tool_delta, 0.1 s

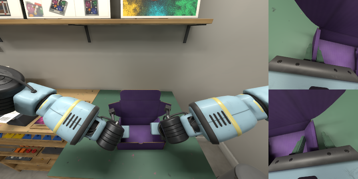R 127 450 300, -1 82 57, 100 1 2, 55. L -77 459 296, 0 80 60, 100 -1 1, 9. Base. Head 2 34. Camera 485, 0 55 83, 100 0 0

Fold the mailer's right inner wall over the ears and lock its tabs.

R500501504499499500499 L495500509499501500491 B500500500 E500500
